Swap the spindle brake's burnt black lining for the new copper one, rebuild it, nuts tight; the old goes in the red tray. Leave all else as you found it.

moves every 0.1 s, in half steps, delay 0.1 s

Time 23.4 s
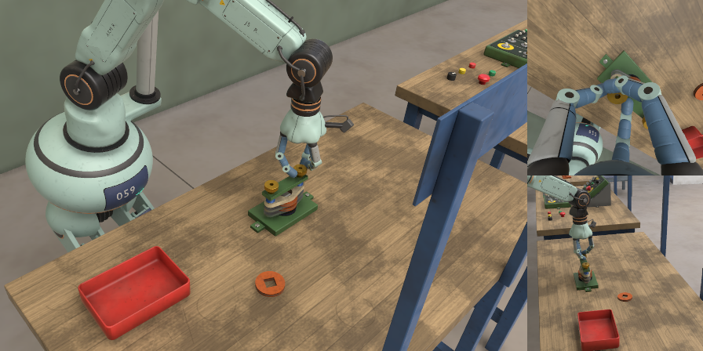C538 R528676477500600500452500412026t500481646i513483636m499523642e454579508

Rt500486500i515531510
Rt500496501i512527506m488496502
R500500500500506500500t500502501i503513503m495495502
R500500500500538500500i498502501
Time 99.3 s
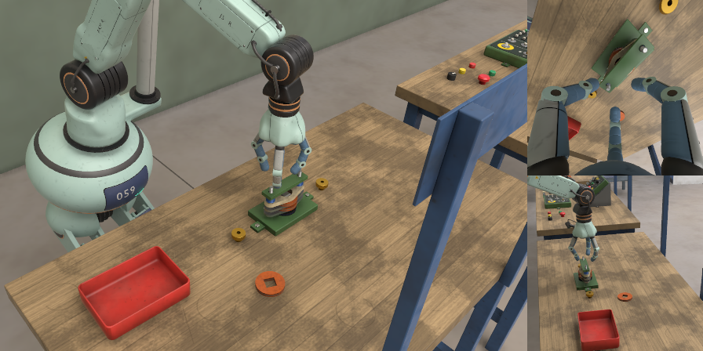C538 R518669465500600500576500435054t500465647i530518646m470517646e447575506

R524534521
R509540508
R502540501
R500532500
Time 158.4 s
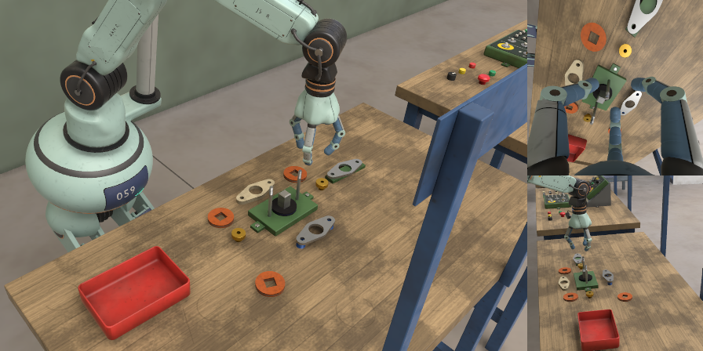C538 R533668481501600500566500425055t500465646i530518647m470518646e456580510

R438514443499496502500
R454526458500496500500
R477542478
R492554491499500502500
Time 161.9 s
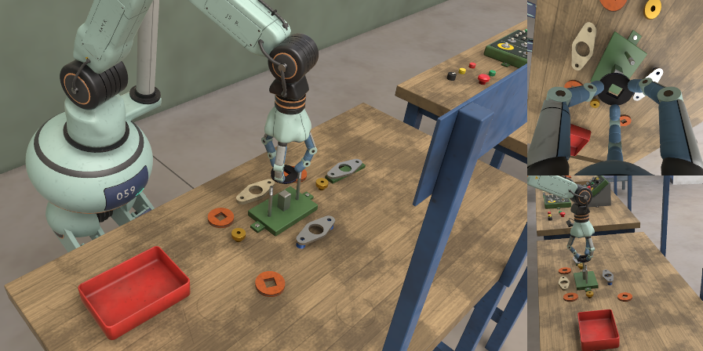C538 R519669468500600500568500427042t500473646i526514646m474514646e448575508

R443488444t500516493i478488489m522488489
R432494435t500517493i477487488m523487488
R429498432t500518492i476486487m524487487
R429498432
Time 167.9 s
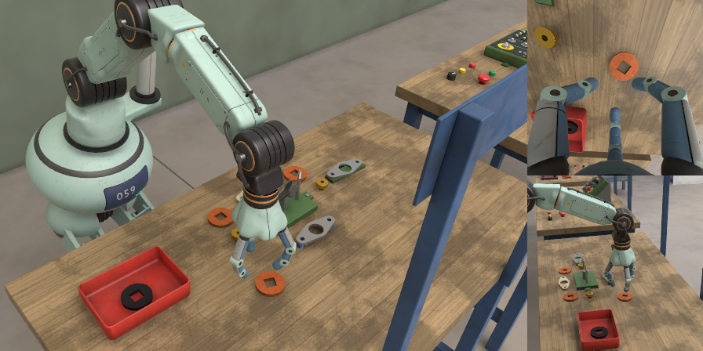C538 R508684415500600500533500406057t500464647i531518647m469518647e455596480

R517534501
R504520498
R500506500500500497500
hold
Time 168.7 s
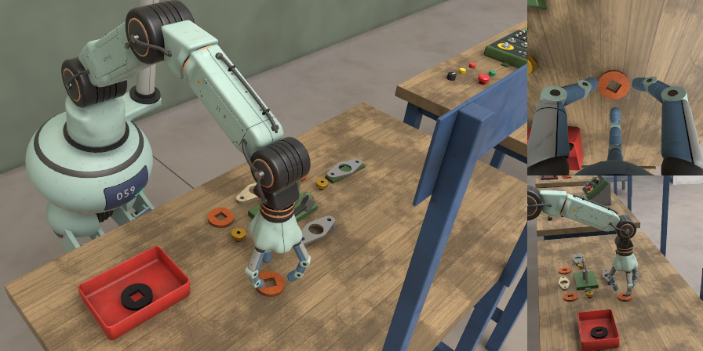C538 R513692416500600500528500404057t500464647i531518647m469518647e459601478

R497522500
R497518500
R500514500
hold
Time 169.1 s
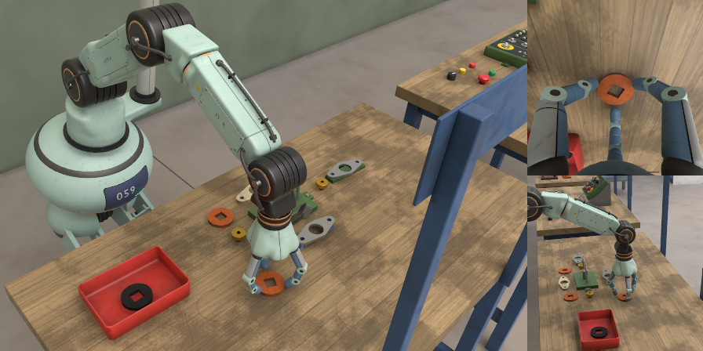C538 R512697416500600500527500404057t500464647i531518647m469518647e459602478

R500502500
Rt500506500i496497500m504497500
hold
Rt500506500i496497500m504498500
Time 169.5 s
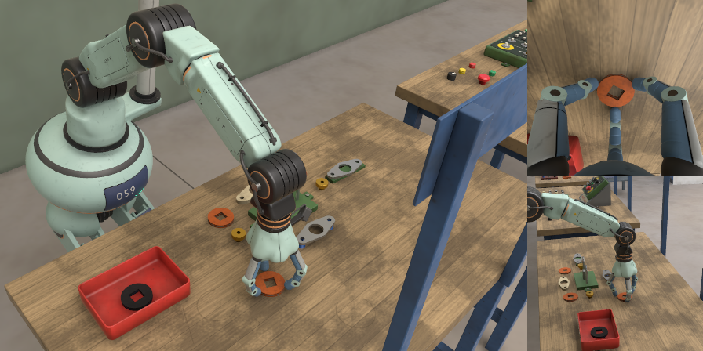C538 R512698416500600500527499404055t500465647i531518647m469518647e459602477

Rt500505499i495497499m504498499
Rt500507497i492495497m507496497
Rt500508497i491495497m508495497
Rm507496498
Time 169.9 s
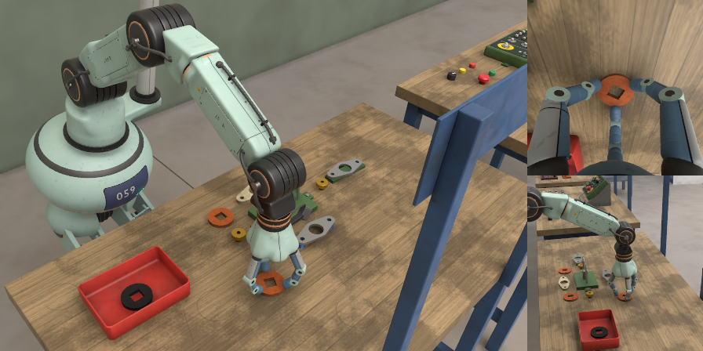C538 R512697416500600499528499404045t500470646i527515646m474515645e459602478

Rt500504499i493496498m506497499
Rt500505499i492496497m508496498
Ri491495497m509496498
Rt500506498i489495496m510495497
R500502500
R500488500t500508498i487493496m512494496
R500470500t500509497i486493495m513493495
R500442500500494500500t500510496i485492494m514492494
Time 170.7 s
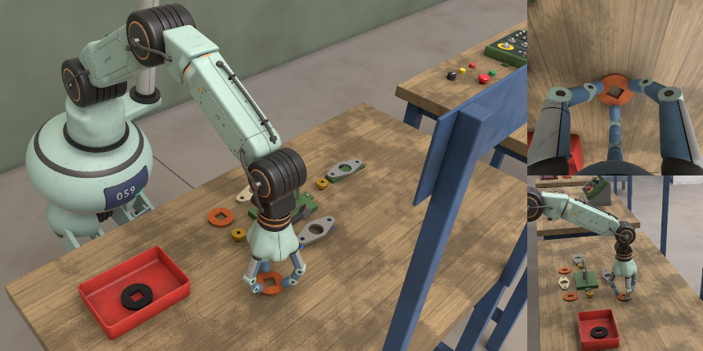C538 R512697416500600500527500404042t500473646i526515646m474514646e459601478

R500420503500488500500t500511496i484491494m515492494
R501408511500484500500t500512496i483491493m516491493
R503406524500482500500t500513495i482490492m518491492
R507420548502482501500i481489491m519490492
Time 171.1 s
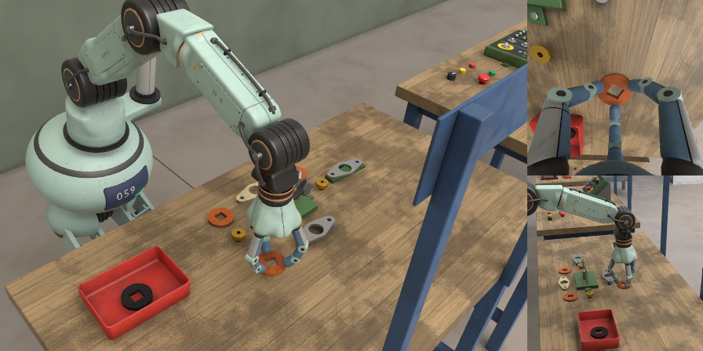C538 R512681417500600499535499406042t500473646i526515646m474514646e456596481

R510442572502482501500t500514494i480489490m520489491
R514466588500480500500t500515494i479488490
R515482597500482500500t500516493i478488489m522488489
R514494601502482501500t500517493i477487489
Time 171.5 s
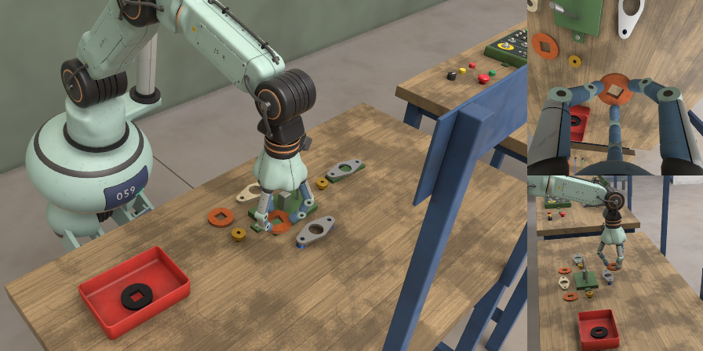C538 R515668432500600499548499412042t500473646i526515646m474514646e453586491

R514498601502482501500t500518492i476487487m524487488
R516500602500482500500i475486487
R515502599501482498500t500519491i474486486m525486486
R513510587503482500500
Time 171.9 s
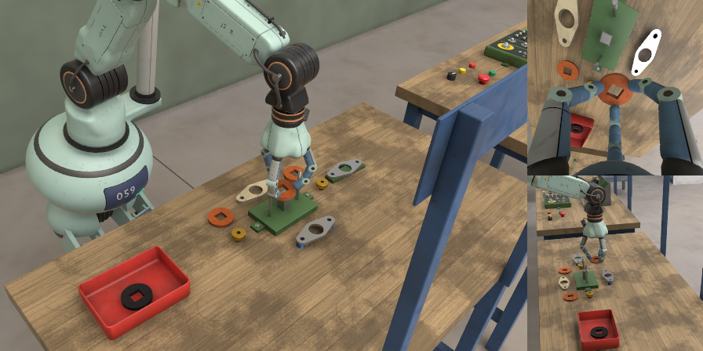C538 R518667454500600499560499420042t500473646i526515646m474514646e450578502

R510518572502486501500
R507530545502492501500
R504540519
R502544504
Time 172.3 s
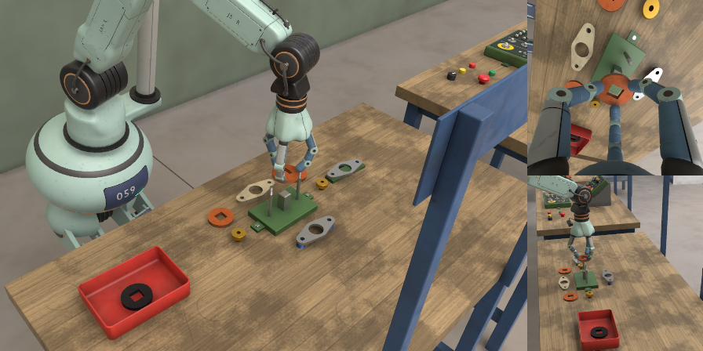C538 R520671469500600499568500426042t500473646i526515646m474514646e449576508

R500540500
R500530500
R500522500
R500510500
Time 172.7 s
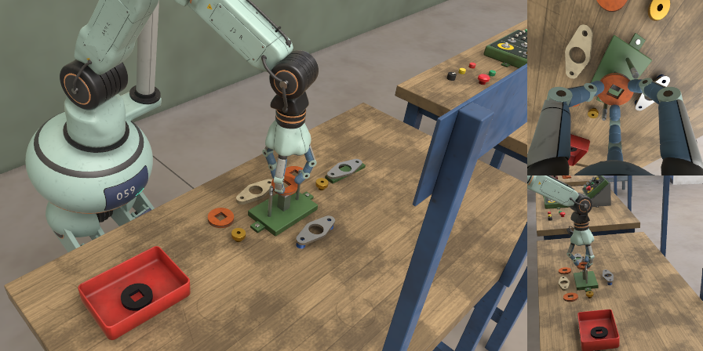C538 R520680470500600500568500426042t500473646i526515646m474514646e451578506

hold
hold
R500500500
hold
R500502497498500499500
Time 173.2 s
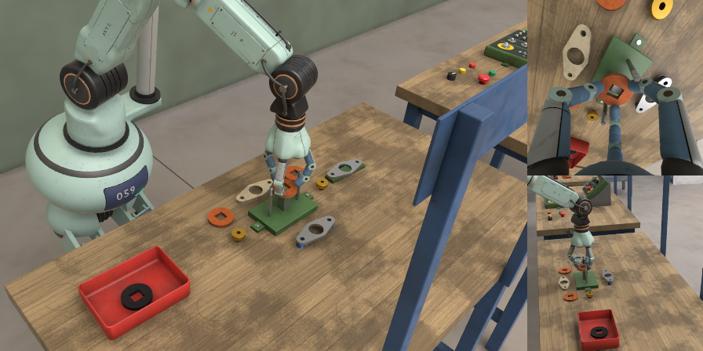C538 R520681470500600500568500426042t500473646i526515646m474514646e452578506

R501506496497498497500
R503508497
R503508497
R501508498
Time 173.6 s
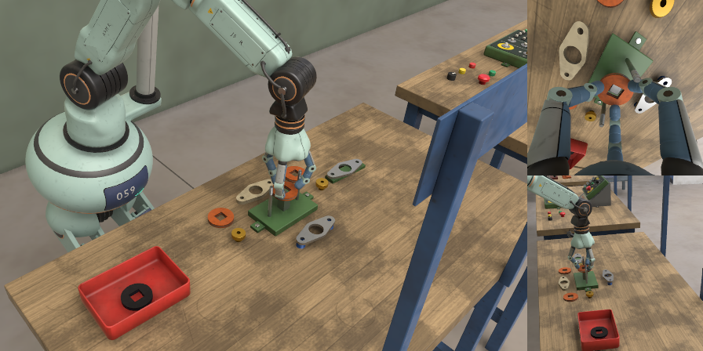C538 R521683469501600499568499427042t500473646i526515646m474514646e452578506

R498508499
R500506500
R500502500
hold
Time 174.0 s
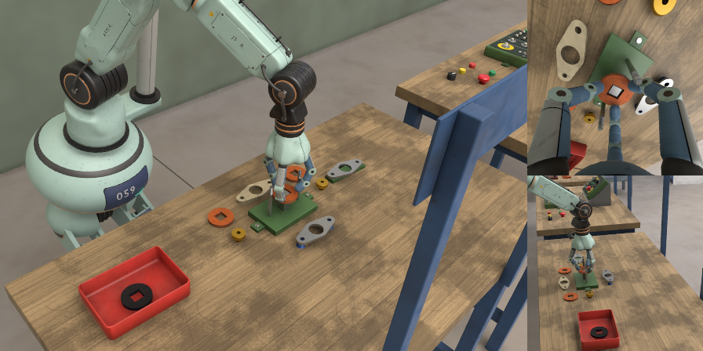C538 R521684469501600499568499427042t500473646i526515646m474514646e453579506

hold
R500510500
R500524500
R500534500
R500536500
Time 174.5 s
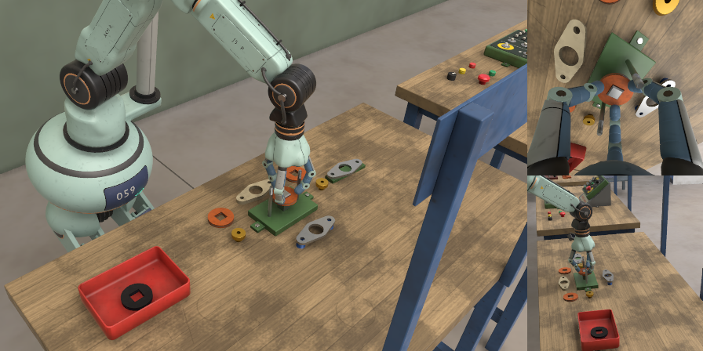C538 R521687469501600499568499427042t500473646i526515646m474514646e454580505

R500528500
R501518498t500519492m525486487
Rt500513495i481489491m519490492
Rt500501499i494497498m505497498
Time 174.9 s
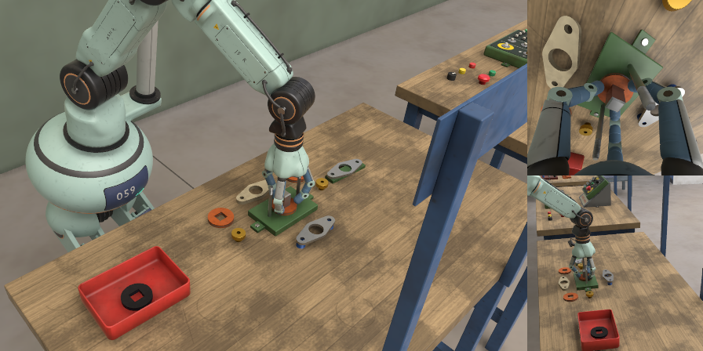C538 R521693469501600499568499427042t500473646i526515646m474514646e456582504

R500500500t500492501i504502500m496503500
Rt500490501i506504500m494504501
Rt500490501m493505501
Rm496503501
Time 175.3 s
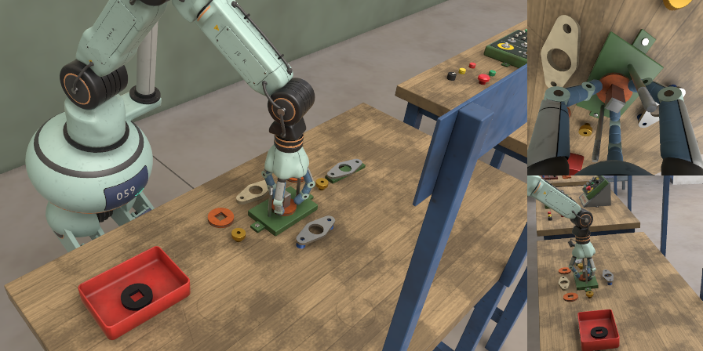C538 R521693469501600499568499427048t500468646i528516646m472516646e456582504

Rt500499500i501501500m499501500
Rt500501500
hold
Rt500501500
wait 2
R500484500t500495500i504502500m496502500
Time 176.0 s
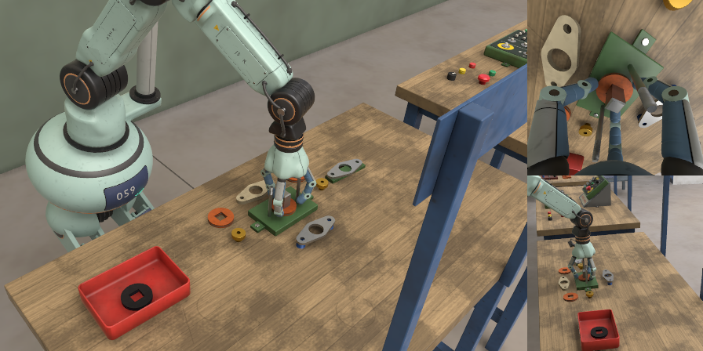C538 R521693469501600499568499427057t500464647i532518646m469518647e456582504

R500464500
R499442502t500496500
R499428502
R499424502
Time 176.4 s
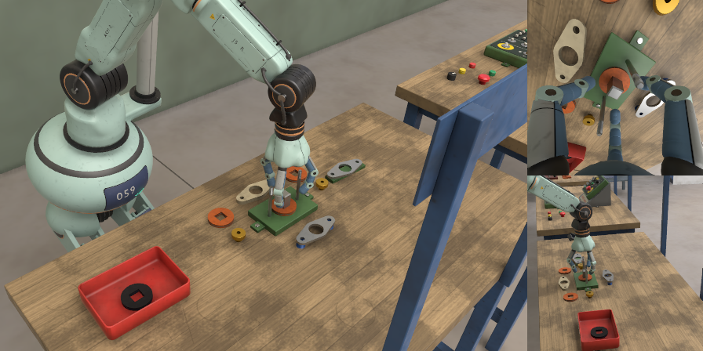C538 R521684469501600499568498427065t500459647i535520646m465520647e453579505

R502430501
R512448510
R525466523500502500500
R543480542500504500500
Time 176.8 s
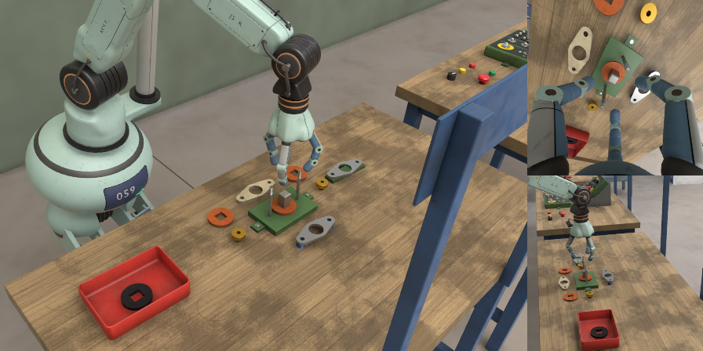C538 R522670471501600499568498427066t500459647i535520646m465520647e449576508

R562488557502504501500
R574496568502504501500
R577500573
R576500575501502498500
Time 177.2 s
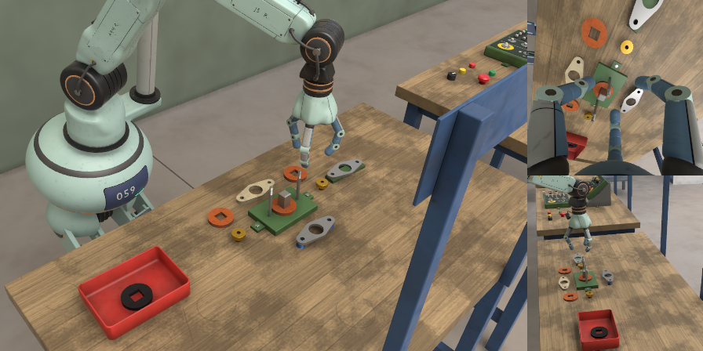C538 R536668484500600499566499425066t500459647i535520646m465520647e456579511

R576502572501504498500
R576512572
R574524568503504500500
R562546557
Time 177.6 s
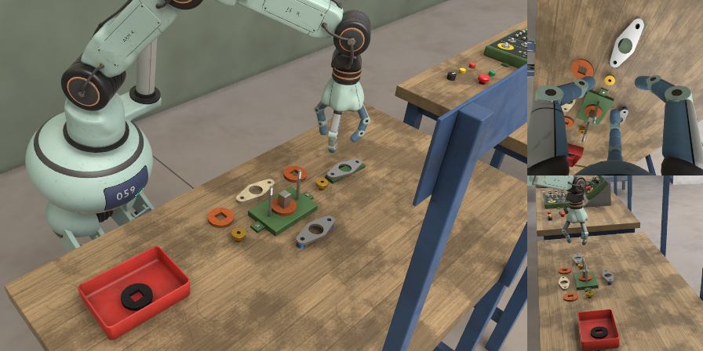C538 R553670500500600499564499423066t500459647i535520646m465520647e467587515

R545566543500504500500
R526578525
R512578510500502497500
R504562501
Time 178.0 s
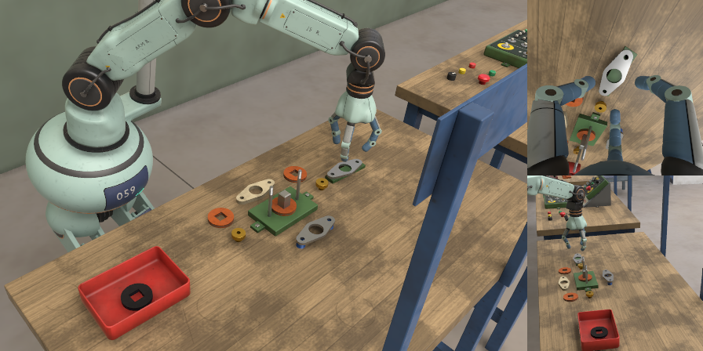C538 R561684508499600499562500422066t500459647i535520646m465520647e478597518

R501540498
R500518500
hold
hold
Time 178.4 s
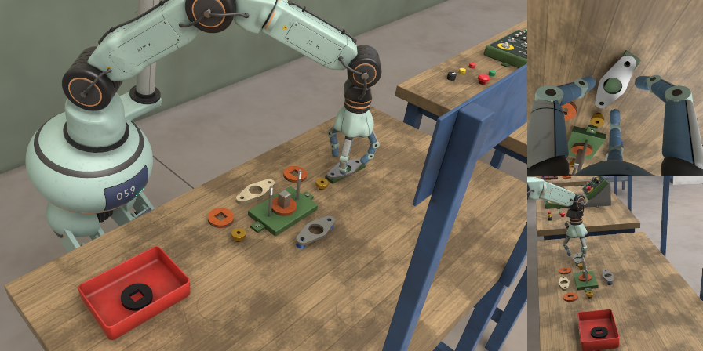C538 R562692508500600499562499421066t500459647i535520646m465520647e480599518

hold
R500510500502502501500
R498520499
R500524500
R500522500
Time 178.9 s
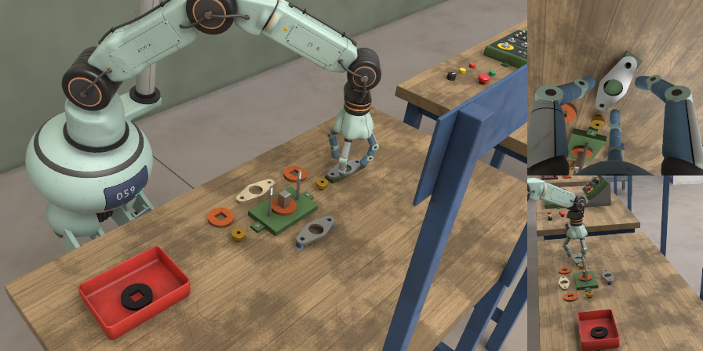C538 R561694508500600500561500421066t500459647i535520646m465520647e480600518

R500518500
R500512500
R500506500
hold
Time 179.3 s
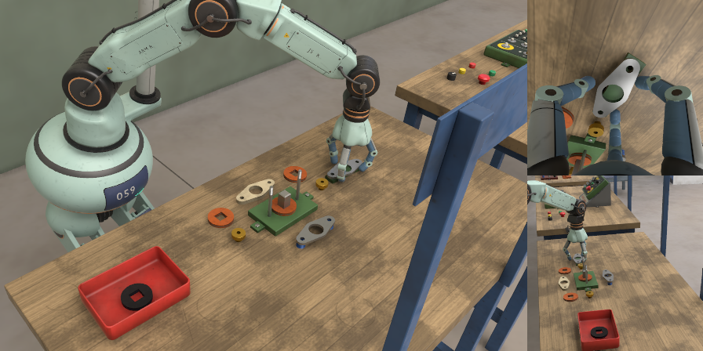C538 R561698508500600500561500421066t500459647i535520646m465520647e481602517

hold
Rt500505500i496498500m504498500
hold
Rt500505500i496498500m504497500
Rt500505500i496497500m504497500
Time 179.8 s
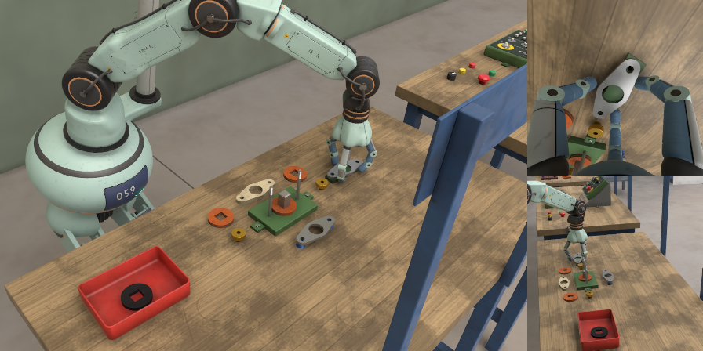C538 R561698508500600500561500421061t500463647i533520646m467520647e481602517

Rt500505500i496497500m504497500
Rt500501500i499499500m501499500
Rt500505498i494496498m506495498
Rt500509497i489493496m512492496
Rt500512497i486491496m514490495
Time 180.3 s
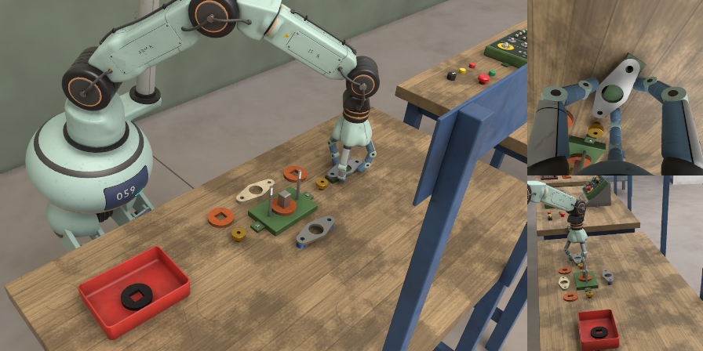C538 R561698508500600500561500421055t500465647i530519646m469519647e481602517

Rt500512497i489491497m512491496
Rt500513496i491491497
Ri493491497m508491497
Ri493490497m507491497
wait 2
R500484500i494489497m507490497
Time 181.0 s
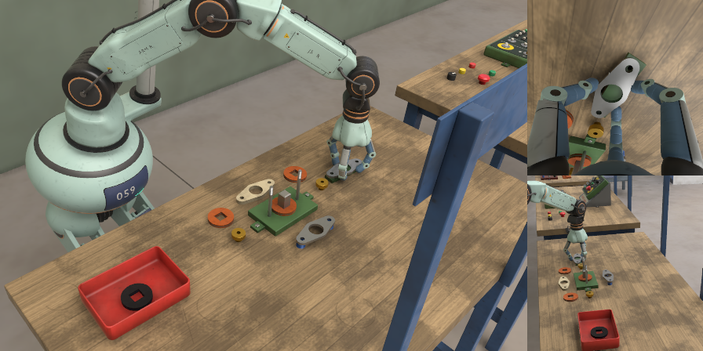C538 R561698508500600500561500421050t500465647i526518646m474517646e481602517

R500464500
R500438500
R497418497i494489497m505490497
R489408491502498501500
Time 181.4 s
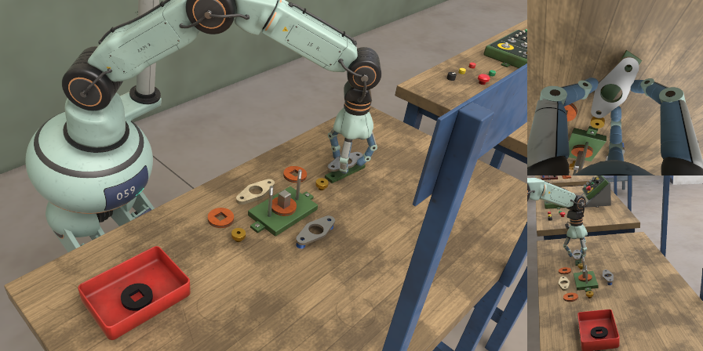C538 R561691508500600500561500421050t500464647i527517646m474517646e480599518

R478408479
R461426459500496500500i495488497m502492499
R444446442
R433470433500496500500
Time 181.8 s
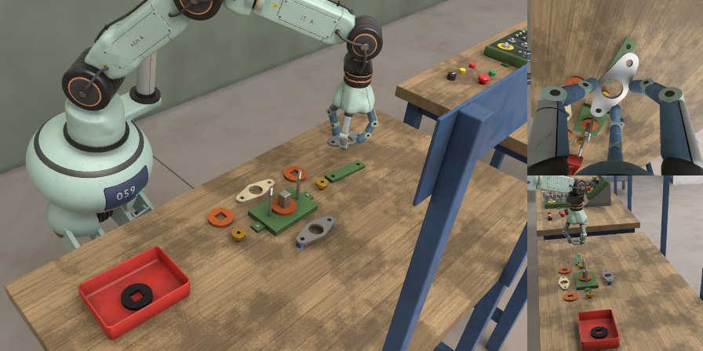C538 R557672503500600501563500422047t500464646i526516646m476515645e472591516

R427488428499496502500
R427496428499496502500
R426498427500496500500i496489497m500492498
R426500427500496500500
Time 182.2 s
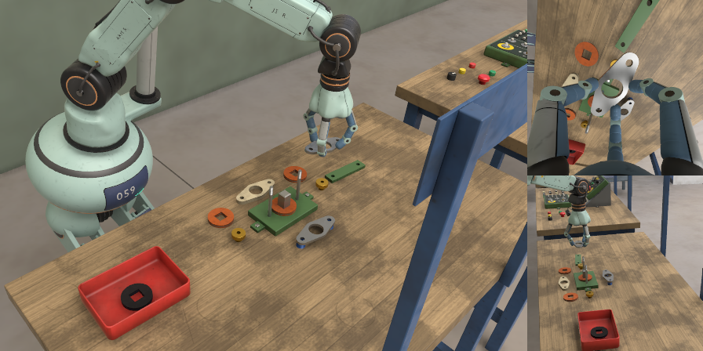C538 R541668488500600500565500424047t500464646i526516646m476515646e461582512

R429504426499496502500
R438510437
R450518450499498502500
R468522470
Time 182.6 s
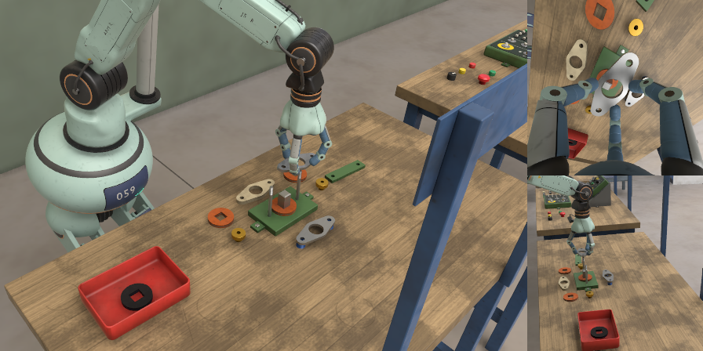C538 R526669472500600500567500426048t500464647i526516646m475514645e452578508

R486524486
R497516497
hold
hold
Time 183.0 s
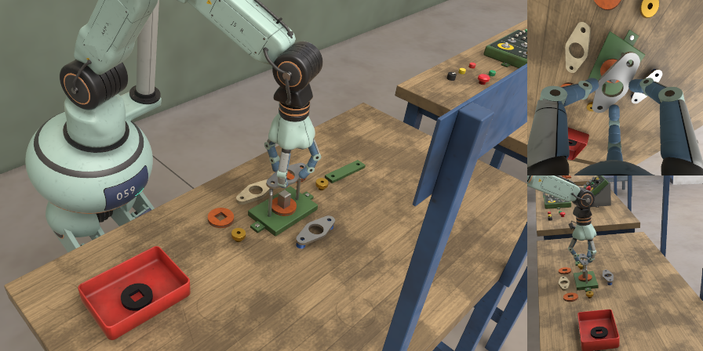C538 R522674468500600500568500426048t500465646i527516646m474513645e451577506

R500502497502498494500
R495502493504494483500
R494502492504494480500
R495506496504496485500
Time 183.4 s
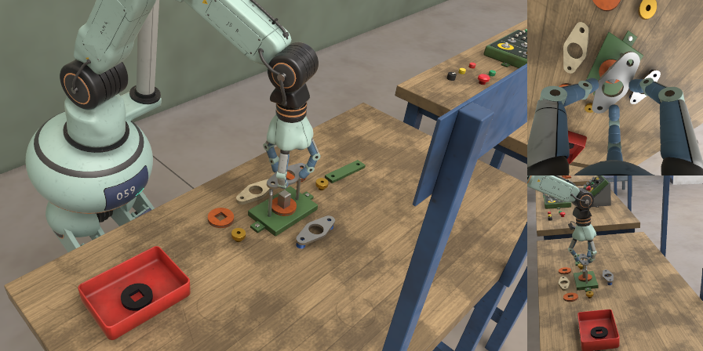C538 R521674467506600502569497428047t500465646i527516646m475513645e448576506

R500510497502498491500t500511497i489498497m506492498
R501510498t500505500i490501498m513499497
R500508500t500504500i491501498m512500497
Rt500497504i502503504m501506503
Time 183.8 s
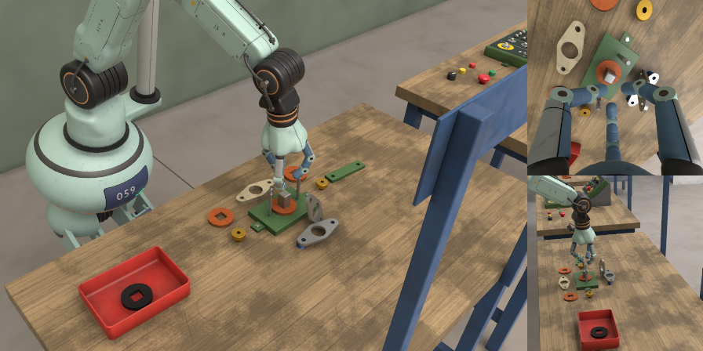C538 R521675467513599503570493429025t500480642i517508642m479506643e446575506

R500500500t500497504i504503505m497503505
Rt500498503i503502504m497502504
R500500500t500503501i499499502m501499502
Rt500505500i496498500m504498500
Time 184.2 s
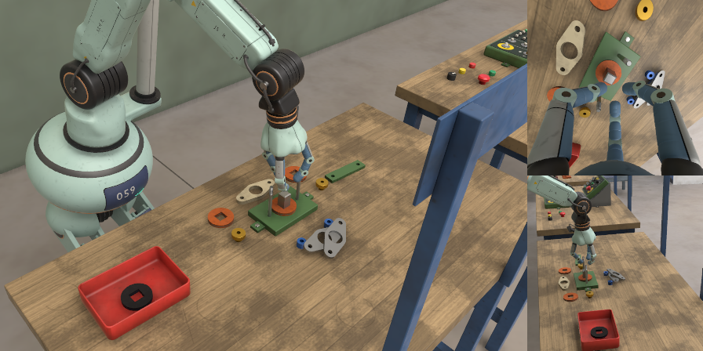C538 R521676467513599503570493429027t500478646i518511646m482510646e446575506

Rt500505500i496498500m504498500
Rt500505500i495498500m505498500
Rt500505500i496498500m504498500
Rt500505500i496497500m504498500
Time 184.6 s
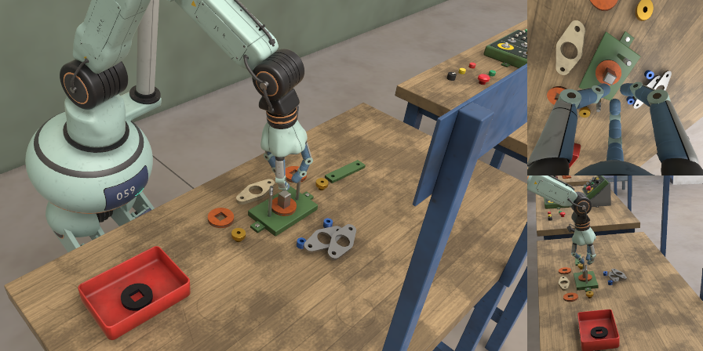C538 R521676467513599503570493429017t500484647i514508647m486508647e446575506

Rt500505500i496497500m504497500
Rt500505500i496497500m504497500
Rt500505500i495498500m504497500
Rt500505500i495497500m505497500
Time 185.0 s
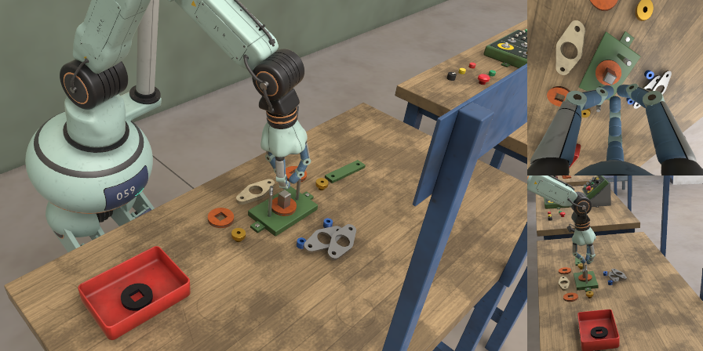C538 R521676467513599503570493429006t500490647i510505647m490506647e446575506

Rt500505500i495497500m505497500 B507500500
Rt500504498i495497497m505497497 B521500500
Rt500506497i494496496m507496496 B534500500
Ri493496496 B537500500
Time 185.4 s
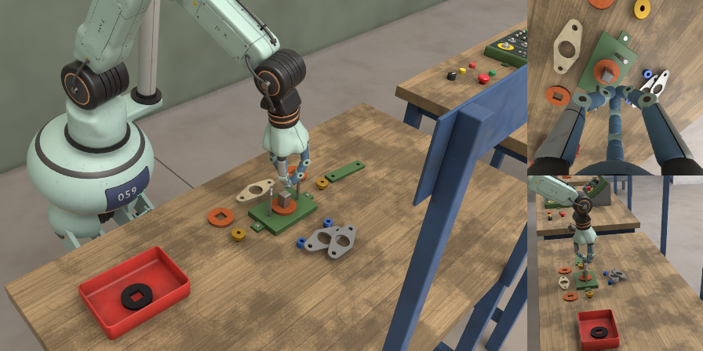C538 R523675465514599503570493429000t500493648i507504648m493504648e449575504

B528500500
B512500500
Ri494496497
hold
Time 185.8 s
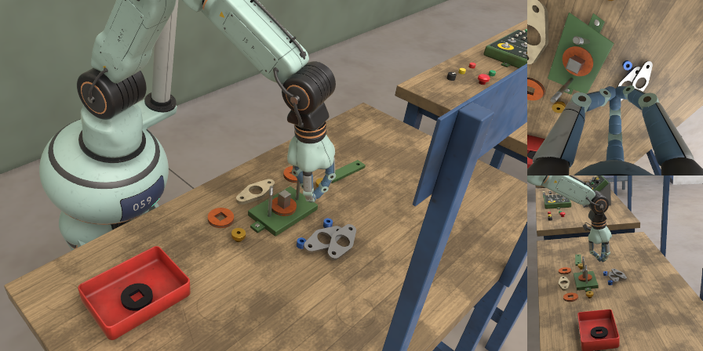C538 R534676456513599504570494429000t500493647i506504647m493504647e459575496

hold
hold
hold
Rt500505498m506497497
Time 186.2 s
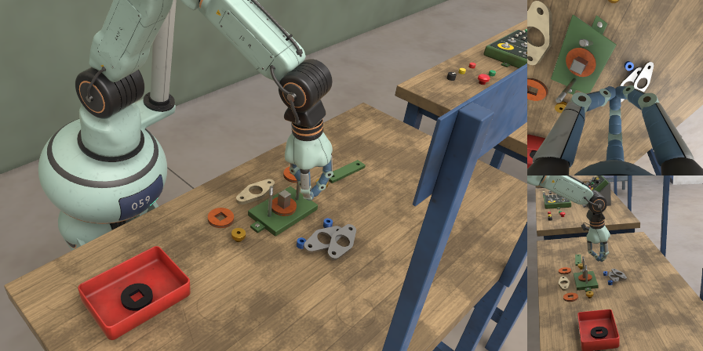C538 R533676457513599503570493429000t500493647i506504647m493504647e458575497

hold
hold
R510504495500498503500t500504498i495497497m505497497
R516506490502494507500t500493500i504502500m496503500
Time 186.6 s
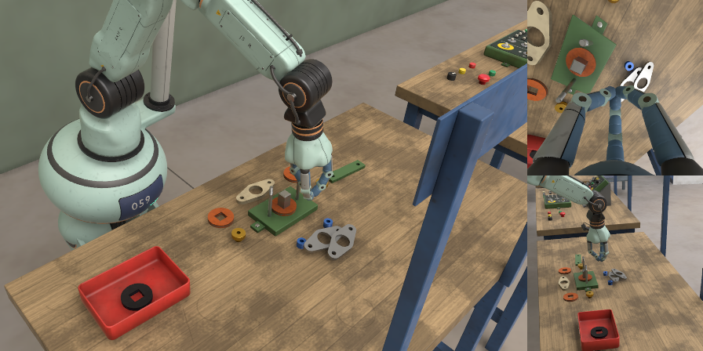C538 R533676457513599503570493429000t500493647i506504647m493504647e458575497

R520508488504492508500t500476501i520511501m481511501
R522508487502494507500t500471500i528516500m472516500
R523508488502494507500t500473499i525515499m475514499
R523508488502492507500i515509499
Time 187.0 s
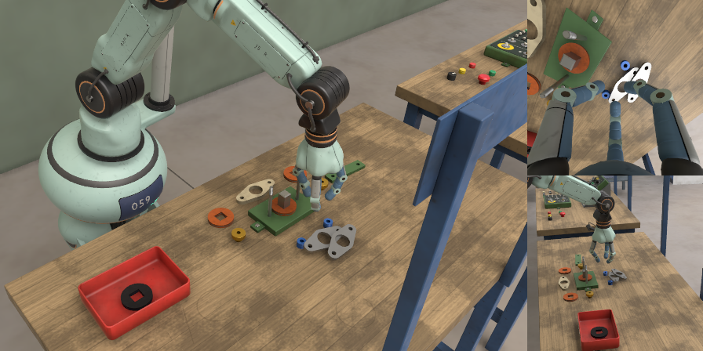C538 R537678454507600506574499432043t500469648i525515648m475515648e464580493

R522508487502492507500i507504499
R522508487504492508500
R522508487504494508500
R522508487502494507500
